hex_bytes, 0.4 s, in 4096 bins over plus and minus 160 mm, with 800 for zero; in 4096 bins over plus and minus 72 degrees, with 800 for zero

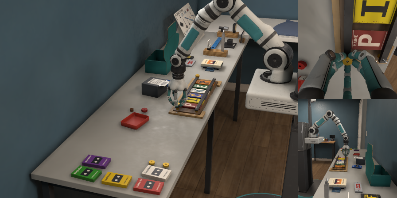R 146 1024 2169, 0 100 0, 31 0 -95, 21, tips 0 -18 146, 17 -6 147, 12 15 146, -10 15 146, -18 -6 146. Base. Camera 1078, 0 42 91, 100 1 0

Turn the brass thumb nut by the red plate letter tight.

8047FF8068017FFCFBF6B80081F7E77C98107D27DC7DB7E48137D57DF83480C7D5800800800
